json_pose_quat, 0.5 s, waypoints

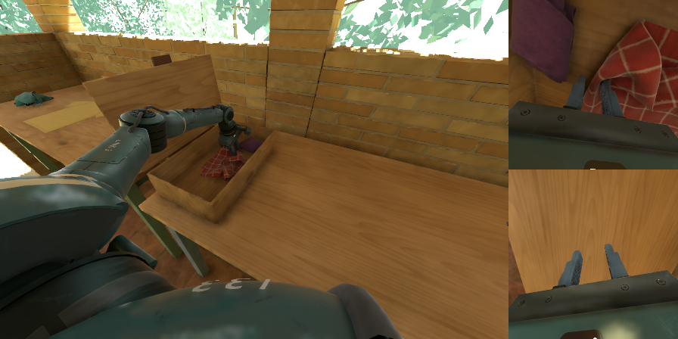R 470 -336 208, 17 8 -98, 93 32 19, 38. L 637 426 38, 26 1 -97, -97 -1 -26, 26. Base. Head 28 42. Camera 103 39 506, 66 35 -67, 47 -88 0
{"right": {"position": [0.470, -0.336, 0.208], "rotation": [0.046, 0.576, 0.812, 0.083], "gripper": 0.038}, "left": {"position": [0.637, 0.426, 0.038], "rotation": [0.094, -0.704, 0.699, -0.088], "gripper": 0.026}, "base": [0.000, 0.000, 0.000], "head": [0.489, 0.733]}

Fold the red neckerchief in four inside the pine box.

{"right": {"position": [0.471, -0.335, 0.208], "rotation": [0.046, 0.574, 0.813, 0.083]}, "left": {"position": [0.644, 0.425, 0.075], "rotation": [0.100, -0.703, 0.698, -0.093], "gripper": 0.029}, "head": [0.486, 0.734]}
